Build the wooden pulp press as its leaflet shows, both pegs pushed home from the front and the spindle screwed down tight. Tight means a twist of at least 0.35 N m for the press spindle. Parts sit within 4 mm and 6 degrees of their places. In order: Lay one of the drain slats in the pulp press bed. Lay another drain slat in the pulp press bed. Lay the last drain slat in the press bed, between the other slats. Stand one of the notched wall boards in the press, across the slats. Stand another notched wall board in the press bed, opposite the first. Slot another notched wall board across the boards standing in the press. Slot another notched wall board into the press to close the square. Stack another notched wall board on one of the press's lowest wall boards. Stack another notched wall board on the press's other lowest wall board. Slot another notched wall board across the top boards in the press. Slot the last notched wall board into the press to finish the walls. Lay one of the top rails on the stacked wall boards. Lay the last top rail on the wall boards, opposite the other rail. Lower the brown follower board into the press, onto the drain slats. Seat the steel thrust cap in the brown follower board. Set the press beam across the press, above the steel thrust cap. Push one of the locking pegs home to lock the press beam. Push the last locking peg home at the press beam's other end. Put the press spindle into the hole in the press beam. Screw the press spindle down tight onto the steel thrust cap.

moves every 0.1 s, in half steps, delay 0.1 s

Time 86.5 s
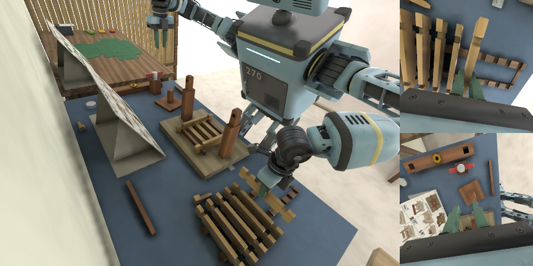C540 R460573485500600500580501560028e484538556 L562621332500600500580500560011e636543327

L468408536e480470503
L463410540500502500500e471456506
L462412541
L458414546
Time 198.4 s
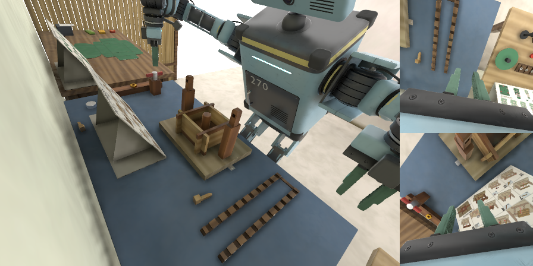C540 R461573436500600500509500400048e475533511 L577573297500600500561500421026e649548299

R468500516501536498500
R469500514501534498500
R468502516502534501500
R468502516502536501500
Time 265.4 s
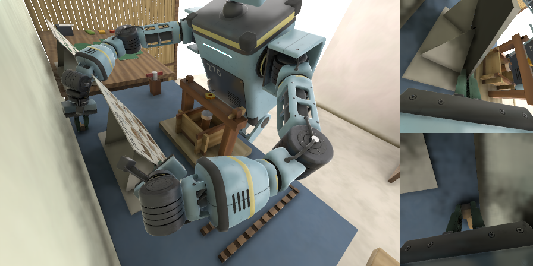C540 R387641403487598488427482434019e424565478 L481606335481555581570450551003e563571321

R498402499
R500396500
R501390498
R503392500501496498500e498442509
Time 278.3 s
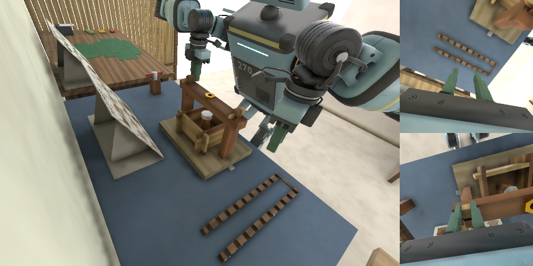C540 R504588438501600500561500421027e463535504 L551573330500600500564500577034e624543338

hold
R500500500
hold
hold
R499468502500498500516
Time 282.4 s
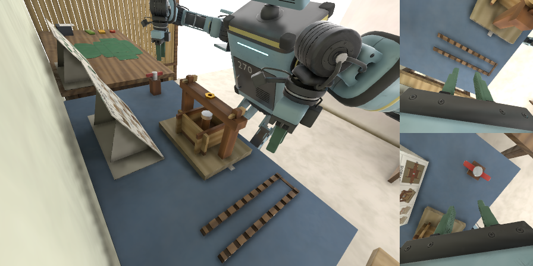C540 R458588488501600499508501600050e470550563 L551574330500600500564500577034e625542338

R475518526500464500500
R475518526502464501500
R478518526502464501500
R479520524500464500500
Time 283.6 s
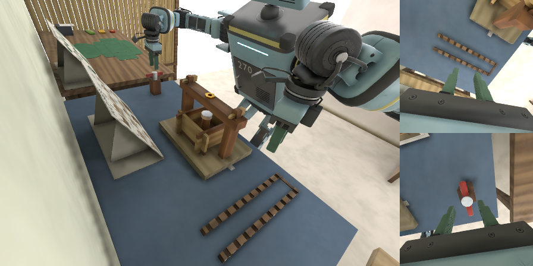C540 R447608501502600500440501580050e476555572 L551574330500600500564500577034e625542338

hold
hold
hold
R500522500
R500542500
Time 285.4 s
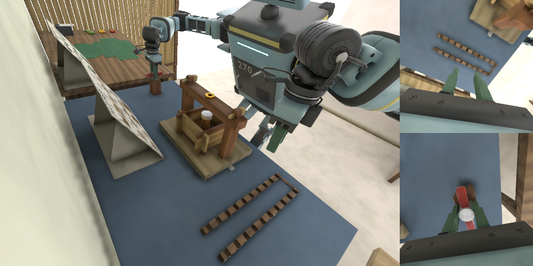C540 R447616501502600500439501580029e476557572 L551574330500600500564500577034e625542338

R505402494
R514394485
R525400466
R538410446497502498500e473476462
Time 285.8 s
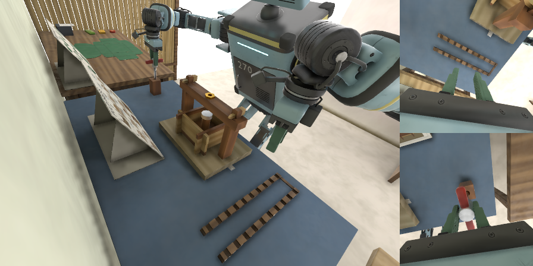C540 R449595498501600500439501580030e474553569 L550573330500600500564500577034e625542338

R546422439500512500500
R548432436500522500500
R548438436500528500500
R547438438500534500500
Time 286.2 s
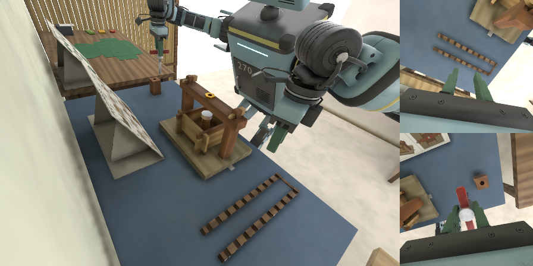C540 R461578482501600500455500589029e467548557 L551573330500600500564500577034e624543338

R547438438500536500500e478456439 Le498500499
R547438438500536500500
R546438439499536502500e495430444
R546440439498536499500e504420445
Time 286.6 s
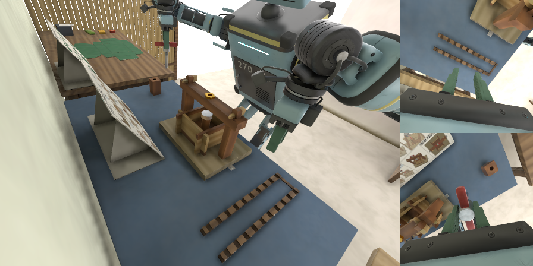C540 R470566470501600501478500598029e463536543 L551574330500600500564500577034e624543338

R546434439498536499500e508426443
R548436439500536500500e510434437
R547440438499536502500e512442434
R547444438500536500500e516448432
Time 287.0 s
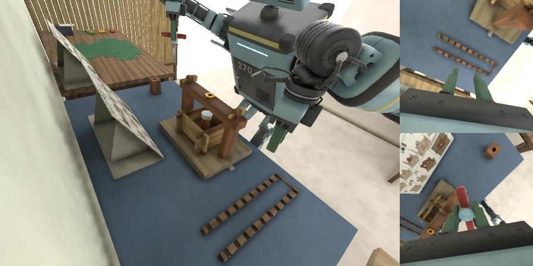C540 R480553457501600500506500600029e465521529 L551573330500600500564500577034e624543338

R550452433500536500500e520452427 Le502494501
R554464428500536500500e524456425
R558478426500536500500e526462425
R559490424500536500500e529468424
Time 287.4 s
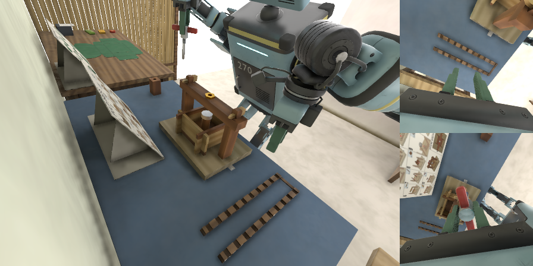C540 R492545441501600501534499594029e470512512 L551573330500600500564500577034e624543338

R558496423500536500500e534470425
R558496423499536502500e536478425
R558498423497536500500e536488422
R559498422498536499500e543488422
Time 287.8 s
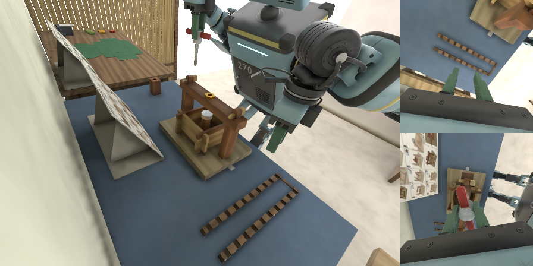C540 R505545424501600500558499581029e478507494 L551574330500600500564500577034e624543338

R558502423500536500500
R556514429500534500500
R544540445498526499500
R528562463498518499500
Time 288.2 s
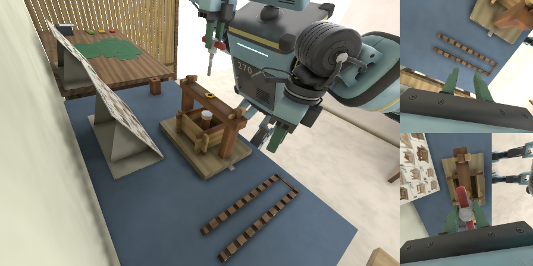C540 R517550409501600500577499564029e488506479 L551574330500600500564500577034e624543338

R510560483500510500500
R502544494
R500522500
hold
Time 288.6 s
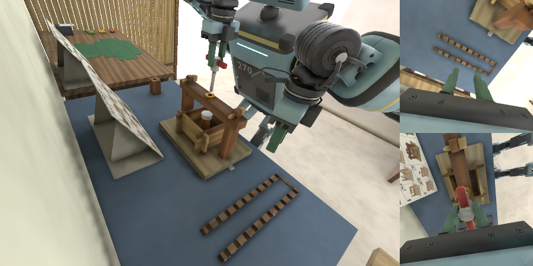C540 R519560406501600500579499561029e487510476 L551574330500600500564500577034e624543338

hold
hold
R499500502
R497504500
R497508500502500501500
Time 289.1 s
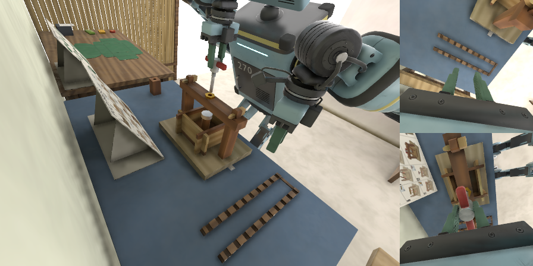C540 R519561406501600500579499561029e486511477 L551574330500600500564500577034e624543338

R500508500
R501508498
R500510500
R502510501e498500503
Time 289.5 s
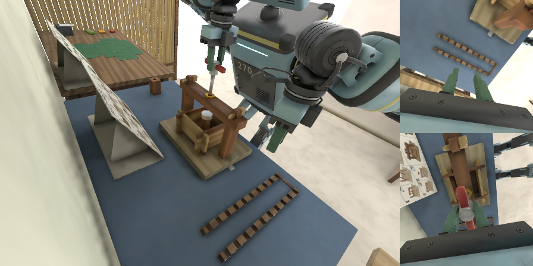C540 R518563406501600501579499561029e486512476 L551574330500600500564500577034e624543338

R500506500e500496503
hold
hold
R502500501
R502516501
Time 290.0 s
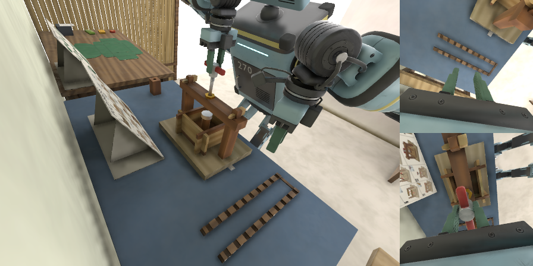C540 R518564406501600501579499561029e486511476 L551574330500600500564500577034e624543338

R500536500
R498544499
R498544499
R500540500
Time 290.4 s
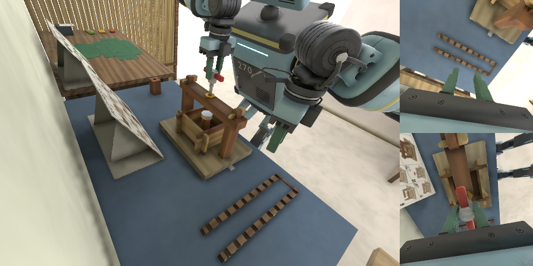C540 R518573406501600501579499561029e484516475 L551574330500600500564500577034e624543338

R500532500
R502518501
hold
hold
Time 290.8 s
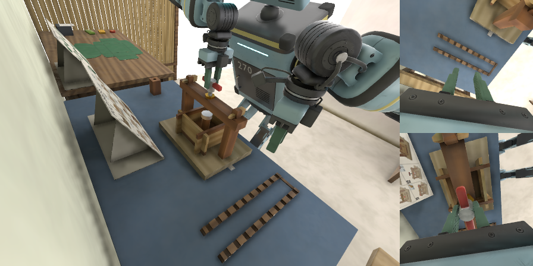C540 R519579406501600501579499561029e483518474 L551574330500600500564500577034e625543338

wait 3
R500498500
R500500500500504500500
R500500500500532500500
R502500501500562500500
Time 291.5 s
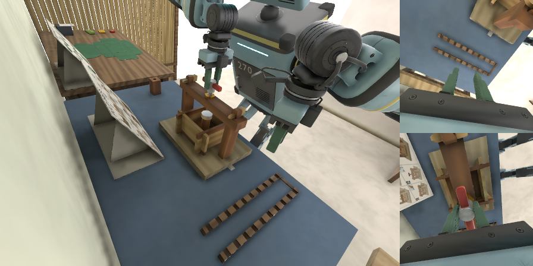C540 R519579406501600501585499552029e483517475 L551574330500600500564500577034e624543338

R500502500500576500500
R500502500500578500500
R500502500500578500500
R500502500500578500500
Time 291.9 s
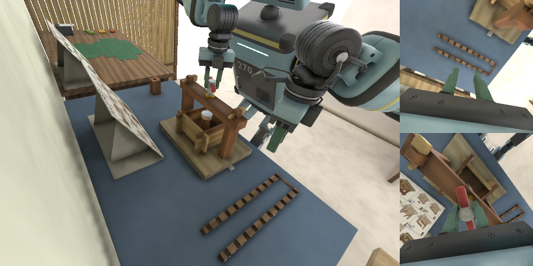C540 R519579406501600501600499496029e486514475 L551573330500600500564500577034e624543338

R500502500500578500500
R500500500500578500500
R498500499500578500500
R498500499501578498500
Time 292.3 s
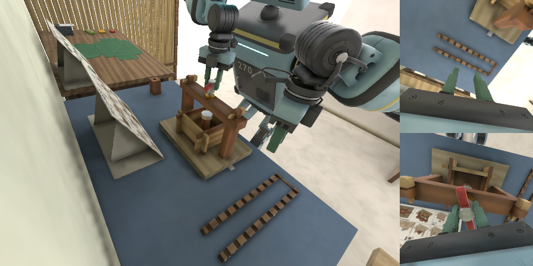C540 R519579406501600501580500440029e488509475 L551574330500600500564500577034e624543338

R498500499500578500500
R500498500500576500500
R500498500500578500500
R500500500500578500500
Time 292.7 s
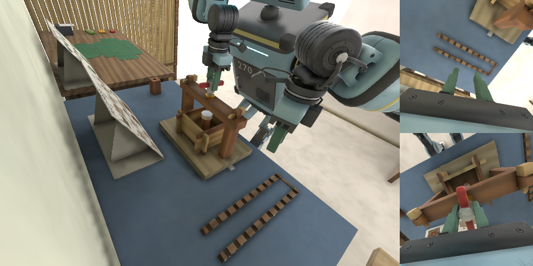C540 R519580406501600501532501405029e492505476 L551574330500600500564500577034e624543338

R500500500500576500500
R498500499500576500500
R497498500500568500500
R497498500500540500500
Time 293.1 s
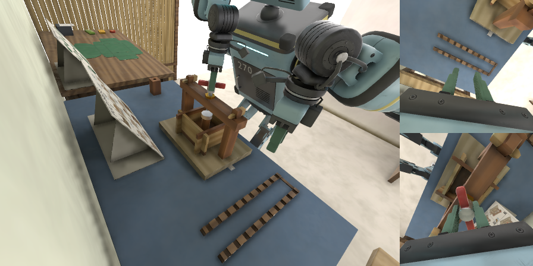C540 R519580406501600501476501403029e496501476 L551574330500600500564500577034e624543338

hold
R499498502
hold
R500498500500500500500
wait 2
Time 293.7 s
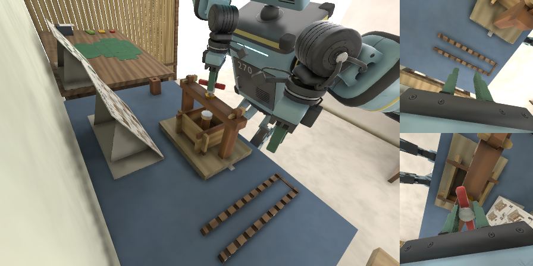C540 R519580406501600501471501404029e497500476 L551574330500600500564500577034e624543338

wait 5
R500500500500500500540
R500500500500500500540
R500500500500500500540
R500500500500500500540
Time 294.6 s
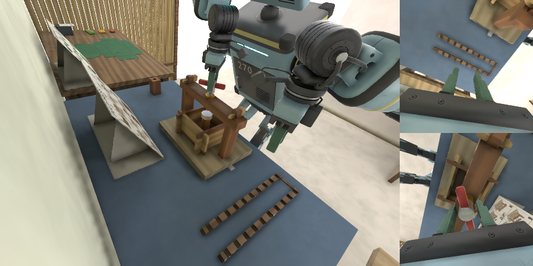C540 R519580406501600501471501404058e497500476 L551573330500600500564500577034e624543338

R500500500500500500540
R500500500500500500531
hold
hold
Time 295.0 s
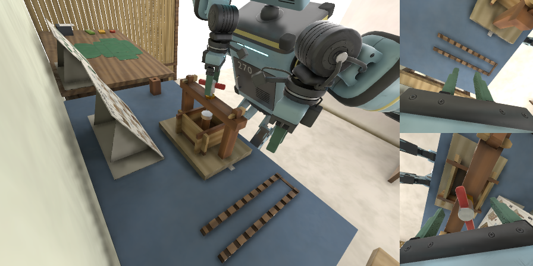C540 R519580406501600501471501404110e497500476 L551574330500600500564500577034e624543338

hold
R494498515e484502515
R485496534497498500500e465504534
R475498546e452510544
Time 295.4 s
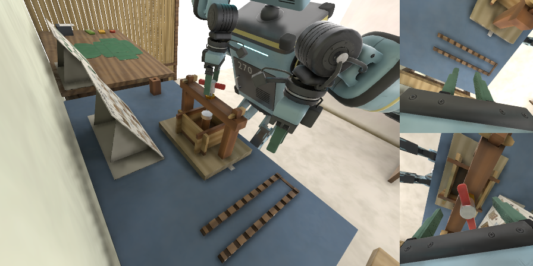C540 R517579409500600500471500404110e493501479 L551574330500600500564500577034e624543338

R472500551500500500500e444520548
R477500558e446524549
R489502562e454518551
R507502560e465514544
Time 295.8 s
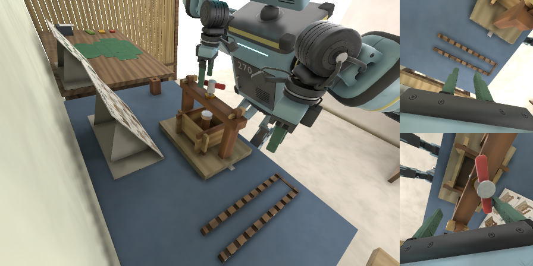C540 R513579422500600499472499404110e482505490 L551574330500600500564500577034e625543338

R527502558e482502534
R544502545e501490516
R558500529
R565500506
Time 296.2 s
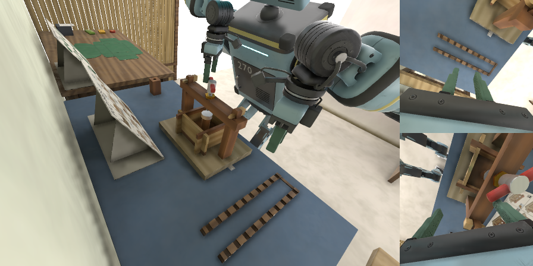C540 R521579431500600500471500404110e481504494 L551573330500600500564500577034e624542338

R564500485500500500500
R555500464
R543500450
R522500441
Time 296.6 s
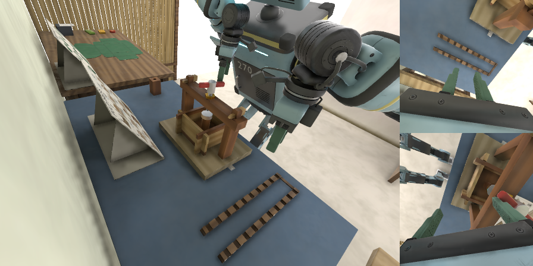C540 R533580425500600500471500404110e488502484 L551573330500600500564500577034e624542338

R500502437
R476502442
R457502450
R442502467
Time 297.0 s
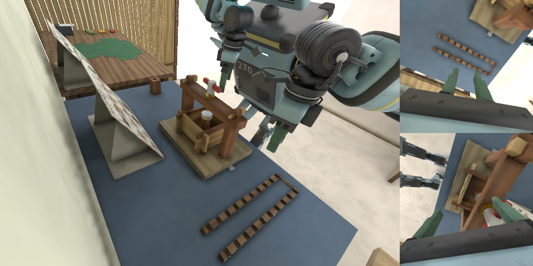C540 R529580413500600500471500404110e490506477 L551573330500600500564500577034e625542338

R437502488
R436500509
R440500530
R457502548
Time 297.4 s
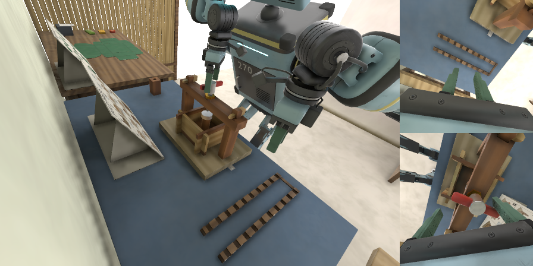C540 R516580413500600499472500404110e483509482 L551574330500600500564500577034e625542338

R473502560
R496500565
R518500563
R537500550
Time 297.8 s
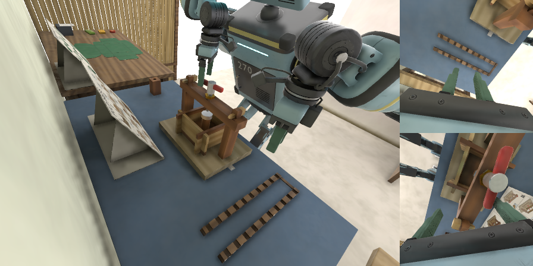C540 R514580427500600499471499404110e479507494 L551574330500600500564500577034e625542338

R554502538
R562502517e525478484
R565500496
R559500474
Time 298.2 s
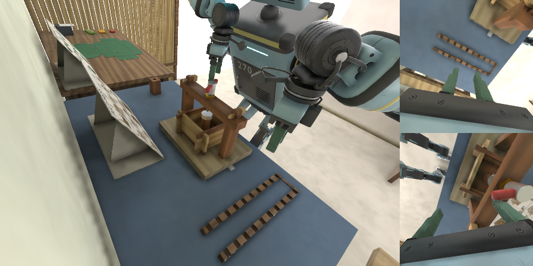C540 R527580431500600499471499404110e483502491 L551573330500600500564500577034e624542338

R550500457
R532500444
R511500436
R486500439
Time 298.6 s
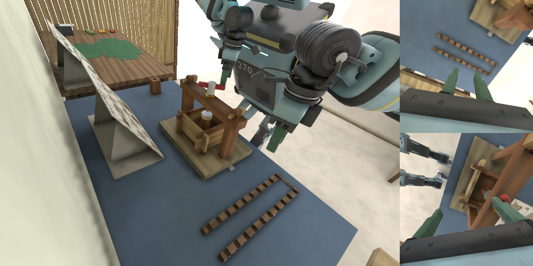C540 R533580418500600500471500404110e490504479 L551574330500600500564500577034e624542338

R466502445
R450502460
R440502477
R436500499
